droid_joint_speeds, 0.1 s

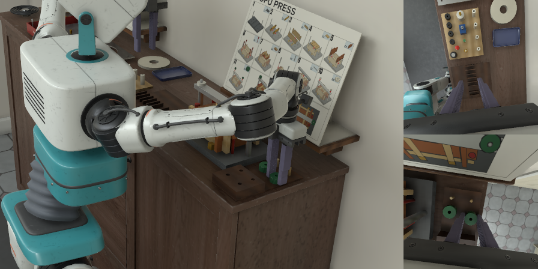R joints 117 47 -118 98 -73 81 -141, 477 -263 22, 0 0 -100, 10 -100 0, 34. L joints 138 64 -108 107 -63 109 -41, 371 331 184, 0 0 -100, 100 10 0, 41. Torso joints 355. Base. Camera -438 -1458 913, 44 77 -46, 88 -48 5

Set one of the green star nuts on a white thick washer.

[0.16, 0.00, 0.12, -0.05, 0.12, 0.24, -0.03, 0.81, 0.00, 0.01, 0.00, 0.01, 0.00, 0.00, 0.00, 0.68, 0.001, 0.000, 0.000, 0.00]
